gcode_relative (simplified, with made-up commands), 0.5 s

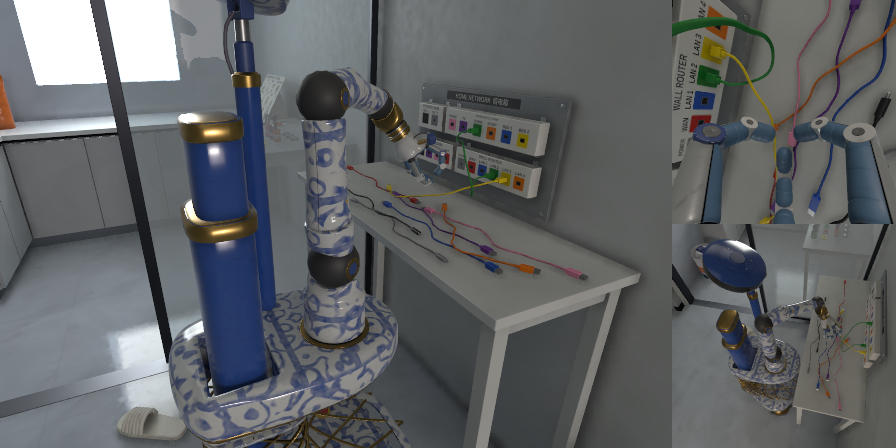R 422 155 116, 56 -25 -79, -76 22 -61, 23, tips 0 -19 133, 17 10 133, -17 10 133. Base. Camera -255 -726 443, 37 84 -39, 91 -41 -1

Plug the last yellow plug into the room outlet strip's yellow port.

G91 G1 X3.2 Y111.6 Z-34.6 A2.0 B-0.3 C-23.1 S23.1
